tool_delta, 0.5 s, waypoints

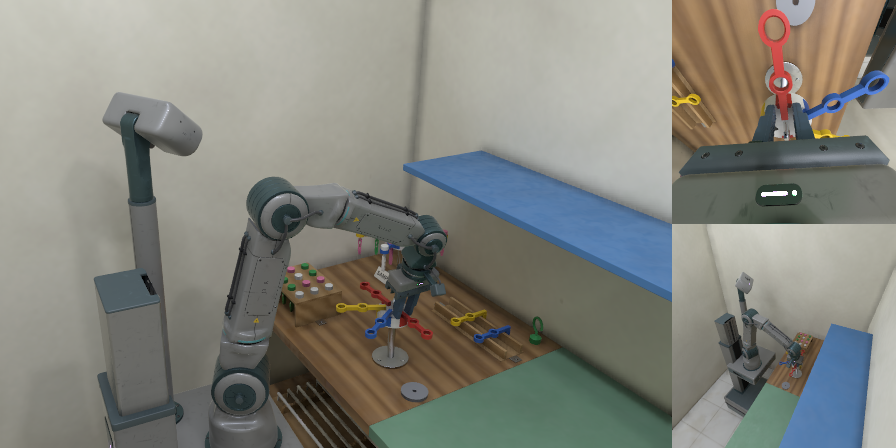R 179 781 1284, -13 97 22, -86 0 -52, 23. Base. Camera 934, 1 40 92, 100 -3 0

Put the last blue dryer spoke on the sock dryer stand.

R497485475502502510503 B500500500
